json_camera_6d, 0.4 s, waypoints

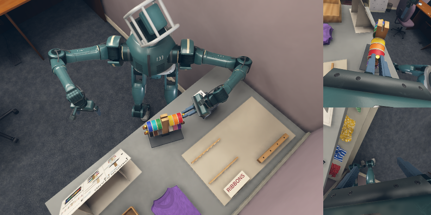R -409 30 1212, 1 41 91, -100 -6 4, 110. L 122 34 1135, -78 45 44, -28 -87 40, 12. Base. Camera 1274, -1 -41 -91
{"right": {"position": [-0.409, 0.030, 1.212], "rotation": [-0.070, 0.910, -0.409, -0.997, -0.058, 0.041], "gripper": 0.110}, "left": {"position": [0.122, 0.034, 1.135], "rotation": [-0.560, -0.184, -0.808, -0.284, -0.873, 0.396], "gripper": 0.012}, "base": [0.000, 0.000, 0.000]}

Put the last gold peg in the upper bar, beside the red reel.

{"right": {"position": [-0.408, 0.030, 1.212], "rotation": [-0.071, 0.909, -0.410, -0.997, -0.059, 0.042], "gripper": 0.110}, "left": {"position": [0.123, 0.038, 1.143], "rotation": [-0.560, -0.184, -0.808, -0.284, -0.873, 0.396], "gripper": 0.008}, "base": [0.000, 0.000, 0.000]}
